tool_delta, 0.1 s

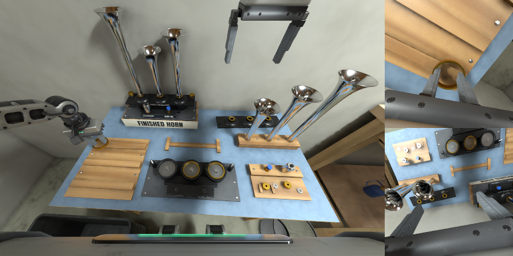R 147 136 327, 0 100 0, -100 0 0, 110. L -412 485 305, 0 100 1, -98 0 -22, 34. Base. Head 0 52. Camera 519, 0 78 62, 100 0 0

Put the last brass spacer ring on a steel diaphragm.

R500500500 L522465478500500500504 B500500500
